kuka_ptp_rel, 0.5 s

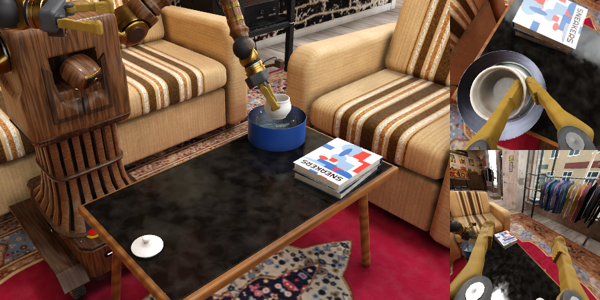R joints 146 48 61 126 28 17 109, 455 -37 948, 64 76 -7, 75 -65 -14, 100. L joints 154 46 -18 114 46 15 124, 450 506 566, 53 16 -83, 59 -77 23, 4. Torso joints 18. Camera 1381 -459 1189, -67 54 -51, 64 77 -2

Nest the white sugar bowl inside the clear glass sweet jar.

R: PTP_REL {A1 0.08, A2 -0.01, A3 0.00, A4 0.08, A5 0.05, A6 0.06, A7 0.01}
L: PTP_REL {A1 -8.89, A2 10.62, A3 7.45, A4 -3.99, A5 -7.62, A6 4.64, A7 -0.81}
L: GRIP(0.0)
